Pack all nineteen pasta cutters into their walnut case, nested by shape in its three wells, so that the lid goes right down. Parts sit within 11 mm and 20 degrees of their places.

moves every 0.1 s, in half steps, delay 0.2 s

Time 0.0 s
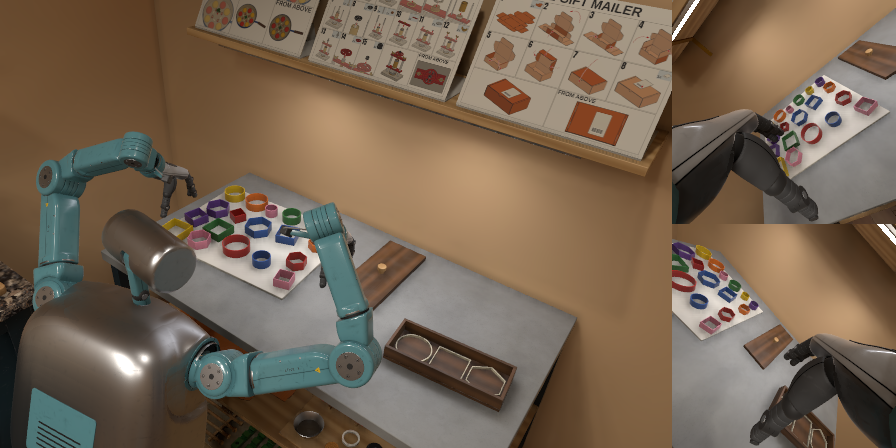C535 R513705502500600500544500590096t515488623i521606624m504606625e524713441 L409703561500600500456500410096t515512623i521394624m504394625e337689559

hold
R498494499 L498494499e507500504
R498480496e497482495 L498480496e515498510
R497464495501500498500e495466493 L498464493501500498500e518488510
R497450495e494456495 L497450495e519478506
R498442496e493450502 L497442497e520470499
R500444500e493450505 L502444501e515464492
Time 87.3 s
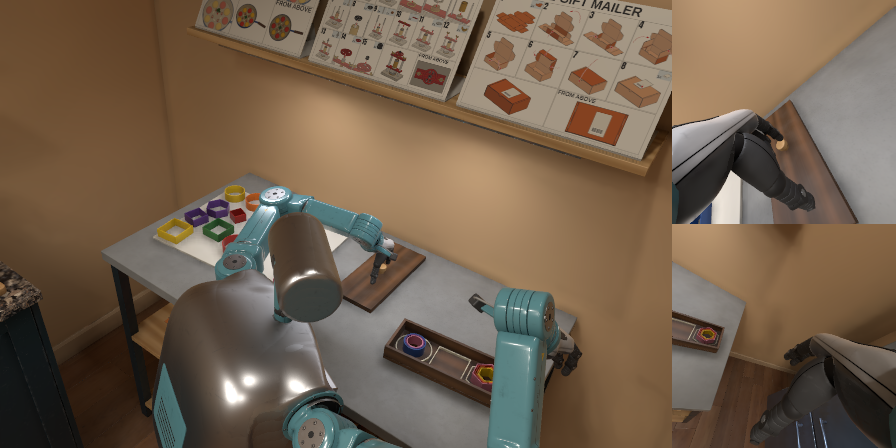C535 R596680405500600500589500546096t515488623i521606624m504606625e565688351 L544752566500600500456500410061t515505625i515402626m506456574e466713577

L417500579500478500500
L416500578500478500500
L414500576502478501500
L414500576502478501500
L413500575500478500500
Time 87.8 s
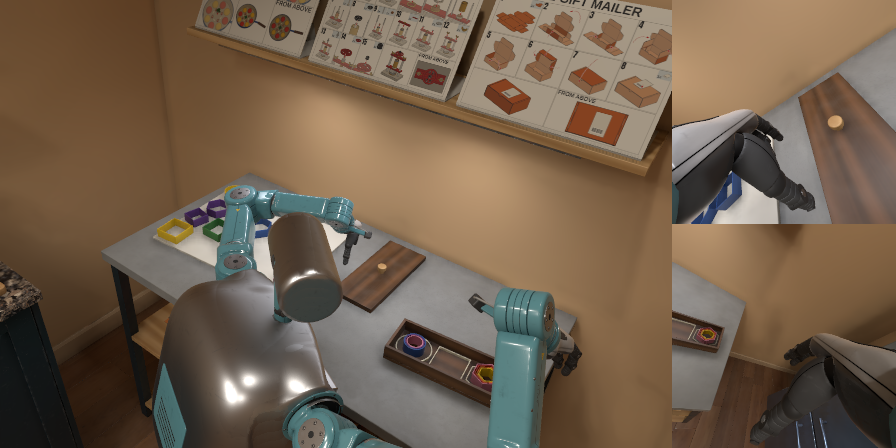C535 R596680405500600500589500546096t515488623i521606624m504606625e565688351 L522752587500600500474500403061t515505625i515402626m506456574e442714577

L410500573500478500500
L411500571500478500500
L410500570500478500500
L408500568500478500500
L407500567502478501500e452506476
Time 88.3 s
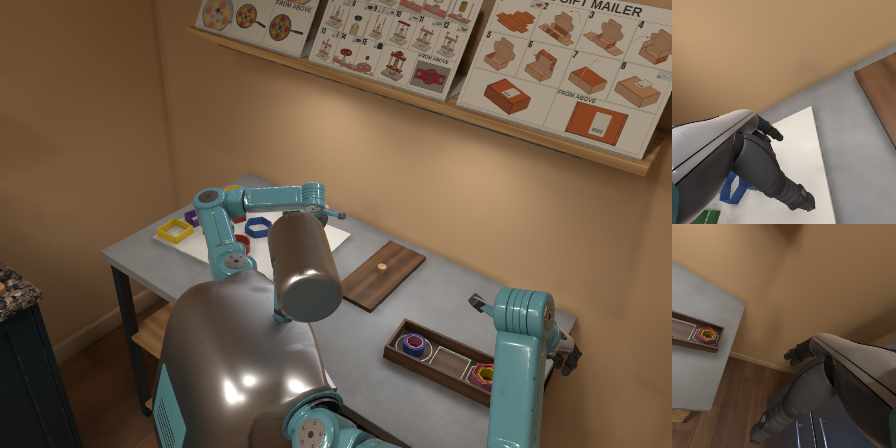C535 R596680405500600500589500546096t515488623i521606624m504606625e565688351 L499752606500600500494500400061t515505625i515402626m506456574e424715571

L407500567502478501500e456510477
L407500567500478500500
L404498564500478500500
L403500562502478501500
L405500563502478501500
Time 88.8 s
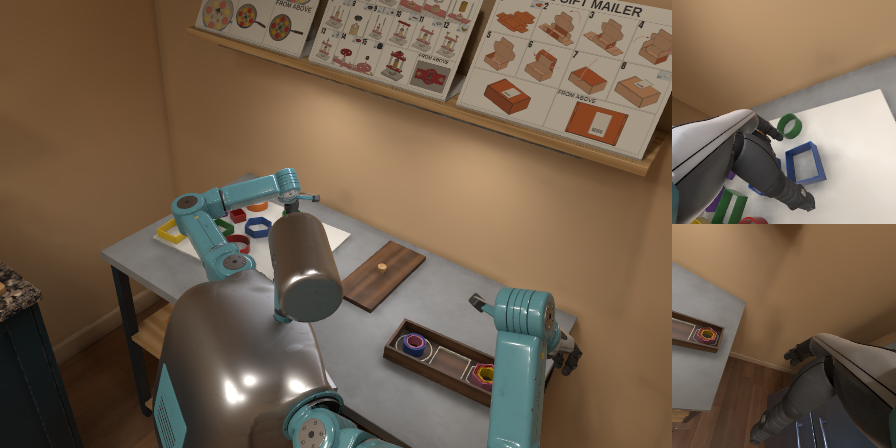C535 R596679405500600500589500546096t515488623i521606624m504606625e565688351 L474752623500600499514499401061t515505625i515402626m506456574e413716565

L403500562500478500500
L402500560500478500500
L400500559502478501500
L400500559502480501500e498506499
L403500559503480500500
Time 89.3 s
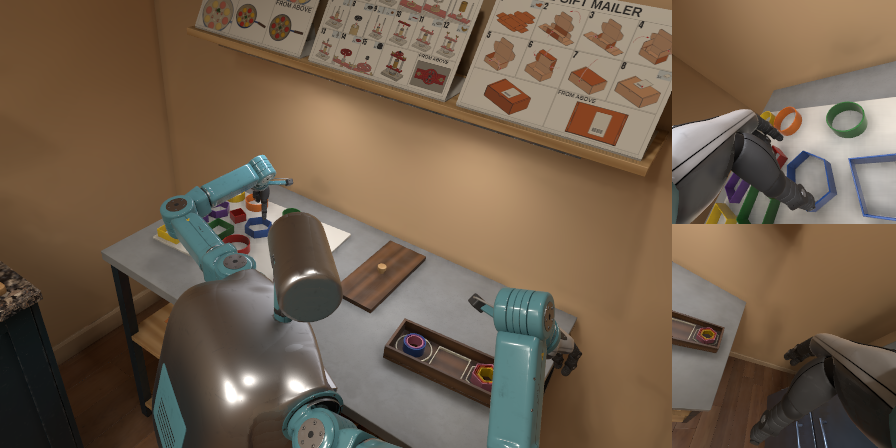C535 R596680405500600500589500546096t515488623i521606624m504606625e565688351 L449752639500600499533499406061t515505625i515402626m506456574e409715562

L403500559503482500500
L403502559502486501500
L407508554502490501500
L429526542502494501500
L454542529
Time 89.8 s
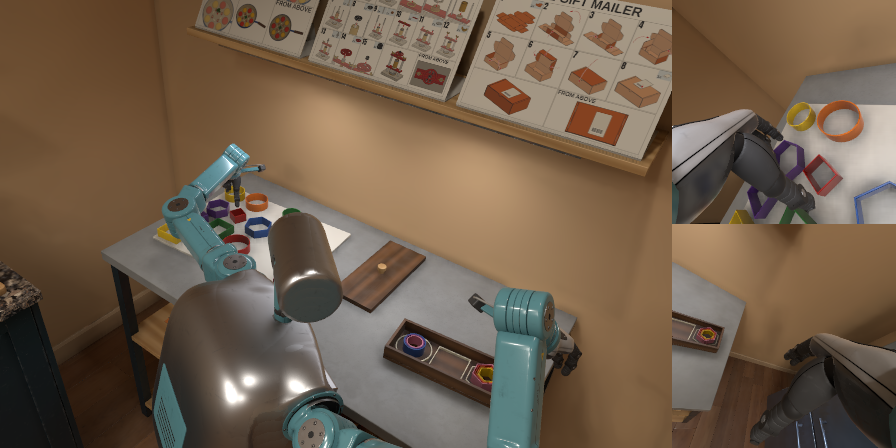C535 R596680405500600500589500546096t515488623i521606624m504606625e565688351 L423752654500600499547499412061t515505625i515402626m506456574e412715564

L478542516
L492532506
L500516500
L500506500
hold
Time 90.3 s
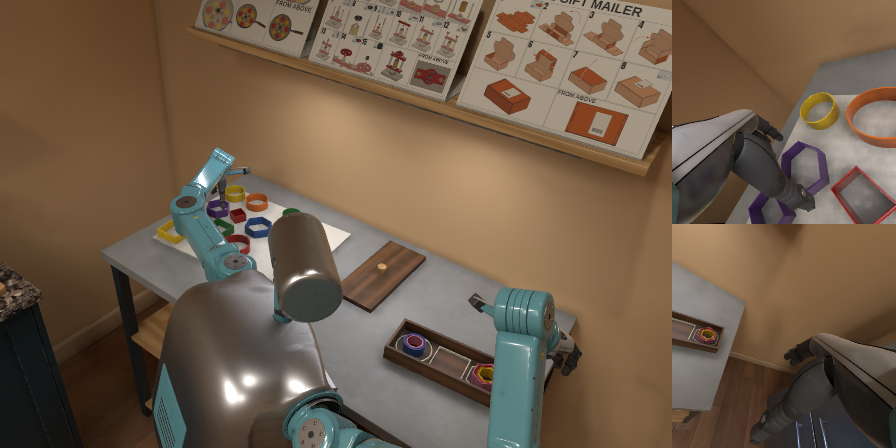C535 R596680405500600500589500546096t515488623i521606624m504606625e565688351 L414761659500600500549500413061t515505625i515402626m506456574e414716566

L500500500
hold
L500510500t500495500i500505500
L500528500t500490500i500511500
L499536502t499489500i500511500
L500528500t499490500i500510500
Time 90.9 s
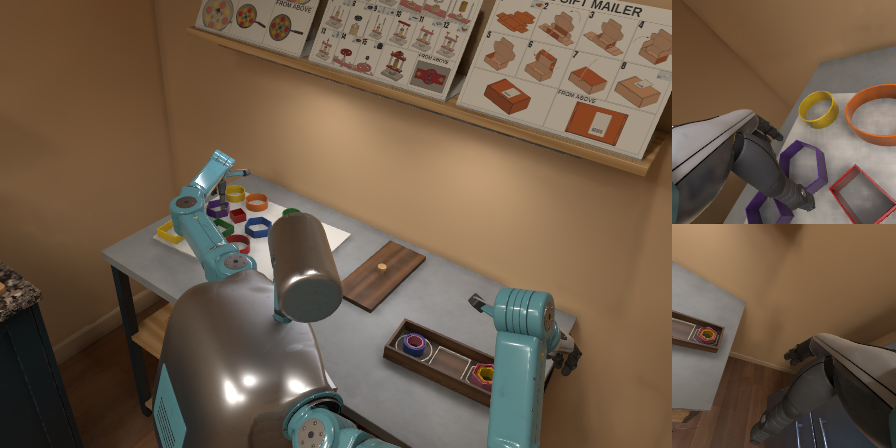C535 R596680405500600500589500546096t515488623i521606624m504606625e565688351 L414762659500600500549500413057t516502625i515405626m506456574e414716566

L500516500t500501500i500499500
L500508500t501497500i501503500m500500499
Lt501493500i501508500m500500497
Lt501491500i501509500
Lt500489500i500511500m500500497
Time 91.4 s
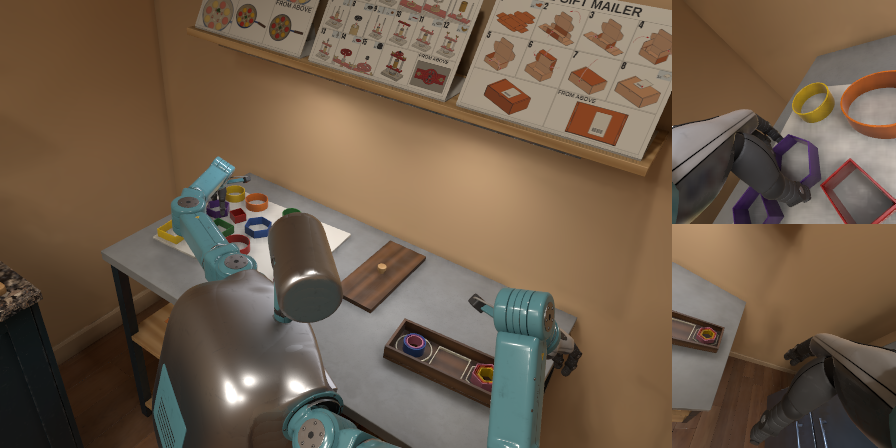C535 R596680405500600500589500546096t515488623i521606624m504606625e565688351 L414768660500600500549500413048t515496625i515411626m506456573e414716566

Lt500489500m500500497
Lm500500497
L500498500i501511500m500500497
L500490500m500500497
L500476500
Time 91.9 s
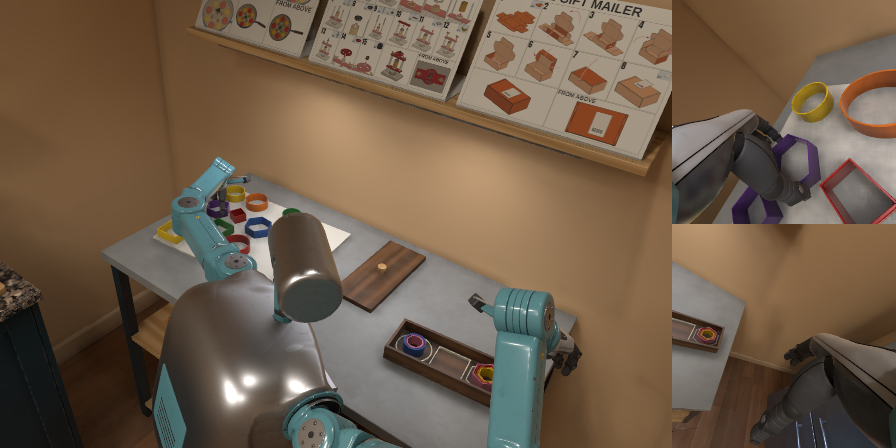C535 R596680405500600500589500546096t515488623i521606624m504606625e565688351 L414767659500600500549500413046t515495625i515412625m507456568e414716566

L500454500m500500497
L504434498
L525424487500502500500
L548426473500504500500m500499498e490500494
L572452457500508500500e482506490
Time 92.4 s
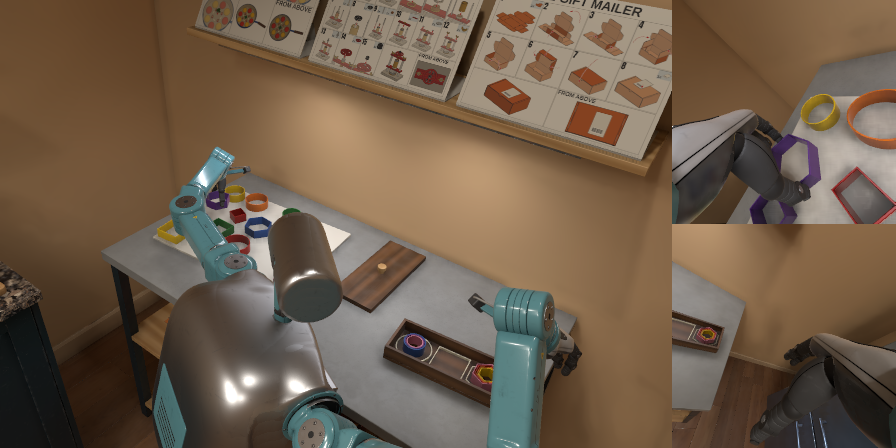C535 R596680405500600500589500546096t515488623i521606624m504606625e565688351 L416755659500600500548500413046t515495625i515412625m507456564e414715565

L591482447500512500500
L601500442499516502500
L602504441497520500500
L602504438498522499500
L602504438498522499500
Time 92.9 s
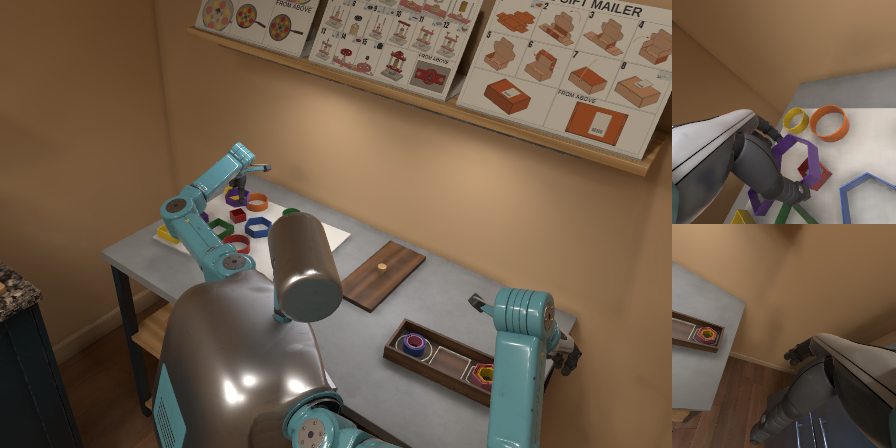C535 R596680405500600500589501546096t515488623i521606624m504606625e565688351 L439748646499600501538501407047t515495625i515412625m507455563e409716562

L602502438497522500500
L602502438496522499500
L601504437497522497500
L599504435498522499500
L599502435500522500500
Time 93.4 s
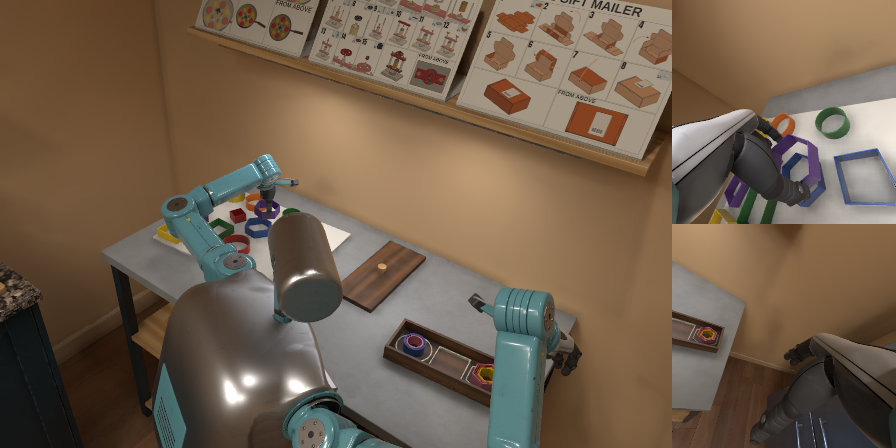C535 R596680405500600500589500546096t515488623i521606624m504606625e565688351 L465749630500600500519500402047t515495625i515412625m507455563e411715563

L596500436497522500500
L595500434497522500500
L596502433498522499500
L595502431500522500500
L593500430500522500500t502489500i500511500
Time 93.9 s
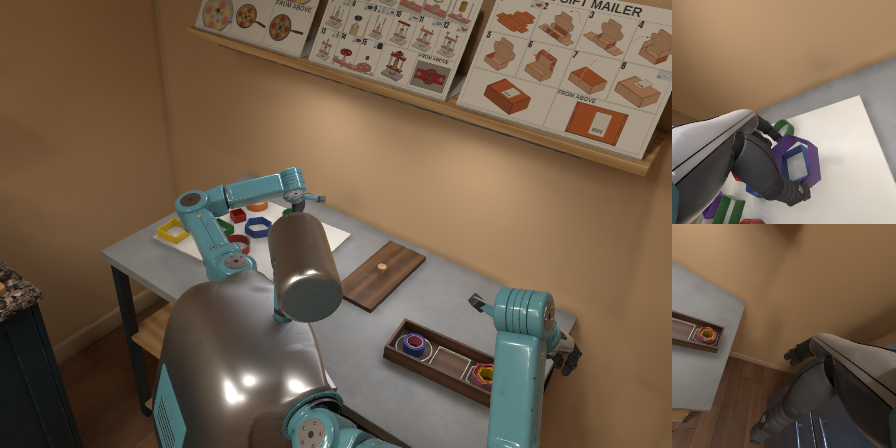C535 R596680405500600500589500546096t515488623i521606624m504606625e565688351 L490749613500600500500500400047t515495625i515412625m507455563e420714569

L592500429498522499500
L590500427498522499500
L590500427500522500500e572490524
L590500425500522500500e581488517
L589498423500522500500
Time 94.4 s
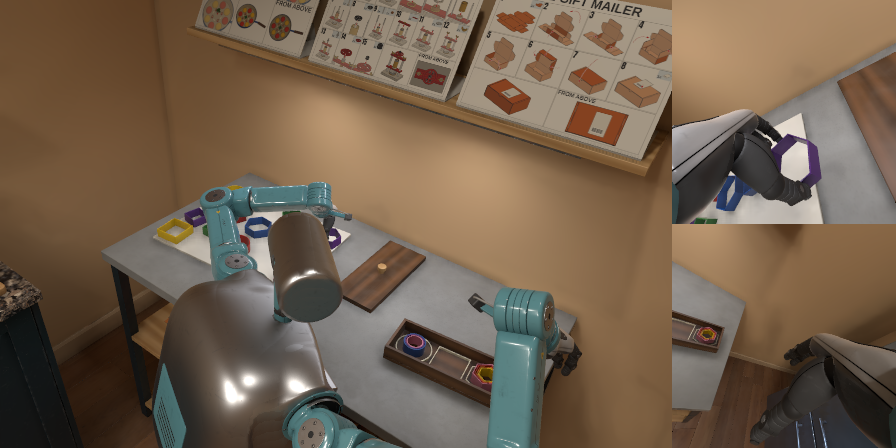C535 R596680405500600500589500546096t515488623i521606624m504606625e565688351 L514749594500600500480500402047t517495625i515412625m507455563e437714576

L586504421497522500500
L586502421497522500500t499489500
L584500419498522499500
L582500418500522500500e587492494
L580500418500522500500
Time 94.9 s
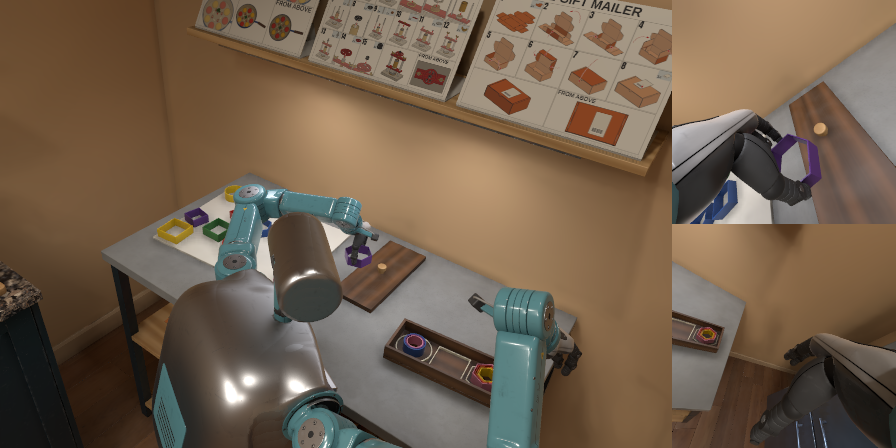C535 R596680405500600500589500546096t515488623i521606624m504606625e565688351 L537749573499600500461499408046t516495625i515412625m507455563e460713578

L579500415500522500500
L579500415498522499500
L578502414498522499500e586492469
L576502413500522500500
L575500409501522498500
